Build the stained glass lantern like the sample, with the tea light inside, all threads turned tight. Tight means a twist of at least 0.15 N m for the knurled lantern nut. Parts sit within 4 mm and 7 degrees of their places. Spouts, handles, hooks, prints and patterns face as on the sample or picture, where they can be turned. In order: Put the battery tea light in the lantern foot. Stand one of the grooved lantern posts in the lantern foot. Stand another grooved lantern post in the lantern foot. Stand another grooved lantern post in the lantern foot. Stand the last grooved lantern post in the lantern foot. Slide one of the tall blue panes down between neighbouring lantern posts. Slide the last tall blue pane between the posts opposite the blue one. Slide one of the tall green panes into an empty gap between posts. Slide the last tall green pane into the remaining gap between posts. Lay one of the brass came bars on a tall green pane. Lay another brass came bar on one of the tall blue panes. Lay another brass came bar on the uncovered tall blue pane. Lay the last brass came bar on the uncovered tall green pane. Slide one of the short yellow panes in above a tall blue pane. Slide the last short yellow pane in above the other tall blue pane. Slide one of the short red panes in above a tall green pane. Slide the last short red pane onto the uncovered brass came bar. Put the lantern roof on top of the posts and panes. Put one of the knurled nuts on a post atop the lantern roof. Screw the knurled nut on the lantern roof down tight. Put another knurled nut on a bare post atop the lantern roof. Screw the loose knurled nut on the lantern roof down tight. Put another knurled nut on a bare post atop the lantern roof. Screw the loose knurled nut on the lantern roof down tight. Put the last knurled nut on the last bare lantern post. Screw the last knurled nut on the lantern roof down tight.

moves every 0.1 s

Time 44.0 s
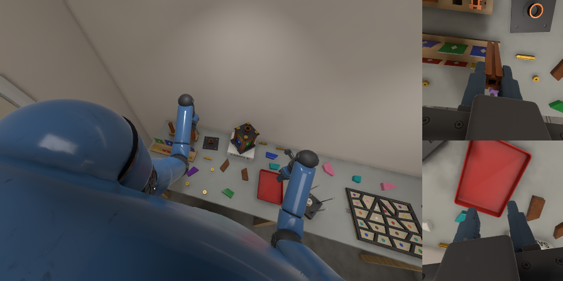C557 R596689310500600500404500473039e565653240 L473681390501600505594501465021e465647312

L514500509
hold
hold
hold
hold
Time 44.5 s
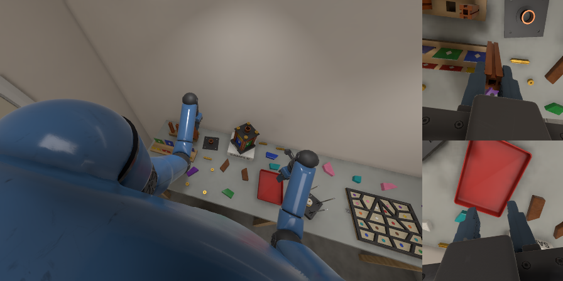C557 R596689310500600500404500473039e565653240 L476681392501600505594500465021e466646313

hold
B499498499
L500500500 B498494494
B496487488
B493480482
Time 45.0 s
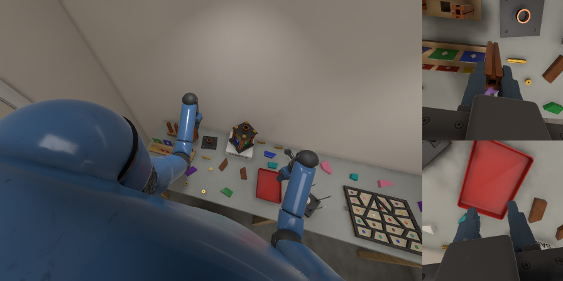C557 R597689309501600499404500473039e566653239 L477681391502600505594500465021e467646312

B490473477
B488467471
B486461466
B485457462
B483454459
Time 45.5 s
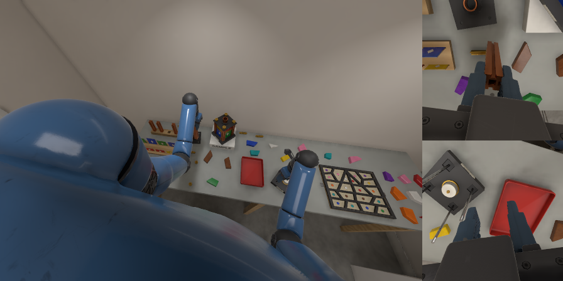C557 R596689310500600500404500473039e565653240 L476681392501600505594500465021e466646313

B482452456
B481450454
B481449453
B480449453
B480449454
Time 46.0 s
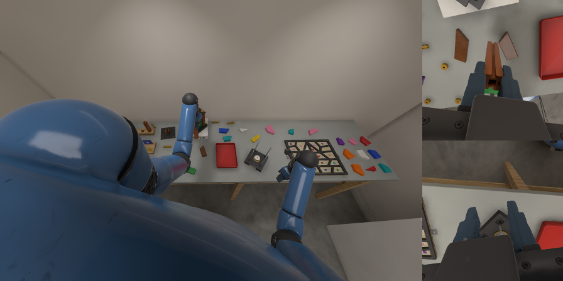C557 R596689310500600500404500473039e565653240 L476681392501600505594501465021e466646313

B482451456
B483454458
B484457461
B486461465
B488467470
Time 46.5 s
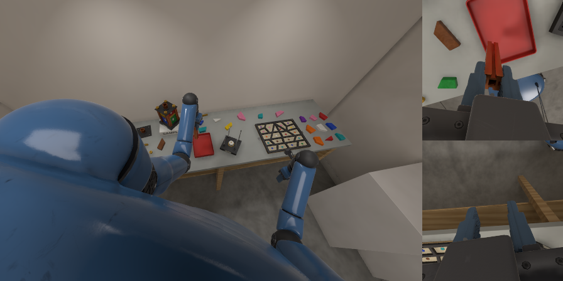C557 R596689310500600500404500473039e564653240 L476681392501600505594501465021e465646313

B490473475
B493478481
B495485486
B497492492
hold
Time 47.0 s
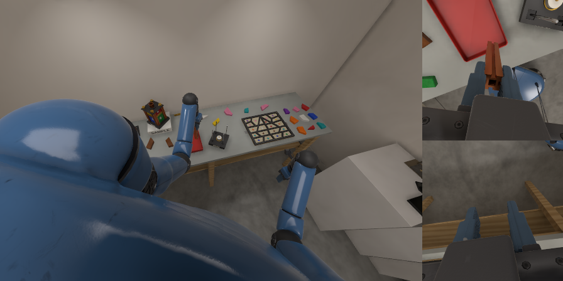C557 R596689310500600500404500473039e564653241 L476681392501600505594501465021e465646314

hold
hold
hold
hold
hold
